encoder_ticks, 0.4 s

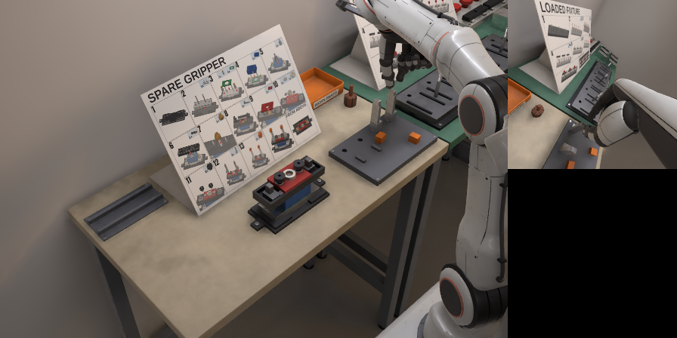R joints 24 8 89 -59 83 49, 539 -333 151, 0 1 -100, 2 -100 -1, 6, tips 22 47 177, 22 86 178, 9 62 106, -14 57 94, -30 55 84. Torso joints 345. Base. Camera -168 690 942, 58 -46 -67, -65 -76 -4
2322,2134,3059,1382,2992,2606,6,22,47,177,22,86,178,9,62,106,-14,57,94,-30,55,84,345,0,0,2048

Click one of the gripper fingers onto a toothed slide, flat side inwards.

2320,2136,3081,1381,2969,2631,6,22,47,177,22,87,178,9,62,106,-14,57,94,-30,55,85,345,0,0,2048
